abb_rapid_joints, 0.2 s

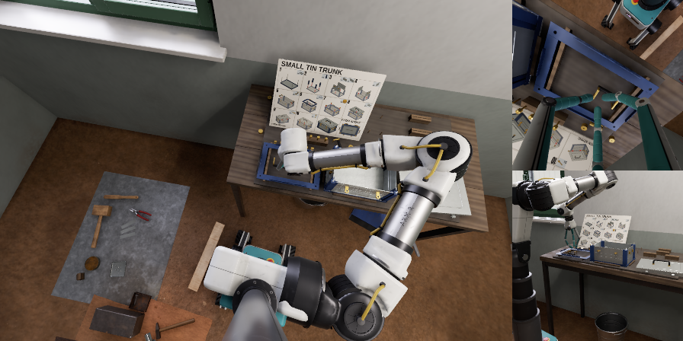R joints 108 22 -122 126 74 -62 12, 479 13 78, 20 2 -98, -9 100 0, 21, tips 0 -17 199, 15 8 200, -14 9 199. Torso joints 400. Base. Camera 44 10 1049, 34 11 -93, 29 -96 0
MoveAbsJ [107.7,21.5,-122.3,126.4,74.2,-61.9,12.3], vmax, fine, tool0;
g_MoveTo 20.7;
Set_thumb [0.0,-17.0,199.5];
Set_index [14.6,8.1,199.7];
Set_middle [-14.2,8.5,199.4];
Set_torso [400.2];
Set_base [0.0,0.0,0.0];

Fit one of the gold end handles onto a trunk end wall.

MoveAbsJ [106.7,21.6,-123.1,126.0,72.8,-61.6,12.5], vmax, fine, tool0;
g_MoveTo 21.1;
Set_thumb [0.0,-16.8,199.8];
Set_index [14.9,8.2,199.8];
Set_middle [-14.4,8.8,199.5];
Set_base [-0.1,0.0,0.0];
